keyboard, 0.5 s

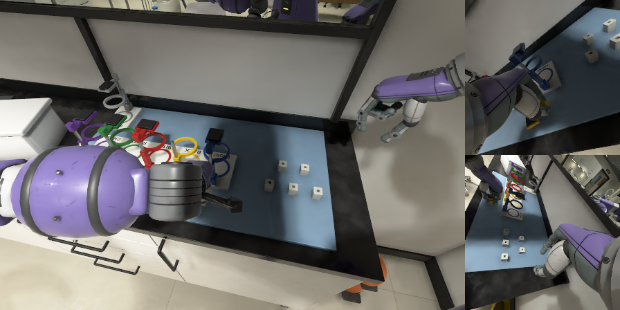R 287 293 320, 0 100 0, -73 0 68, 17, tips 15 24 124, 16 69 125, 6 44 74, -10 40 66. L -67 440 257, -6 100 1, -4 0 -100, 2, tips 16 -34 124, 16 -58 125, 6 -44 69, -10 -40 61. Base. Head -14 49. Camera 496, 0 75 66, 100 0 0

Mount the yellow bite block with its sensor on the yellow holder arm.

R> x1 L> a29 r91 s10 e32 j2 x2 middle 0 0 -5 ring 0 -1 -3
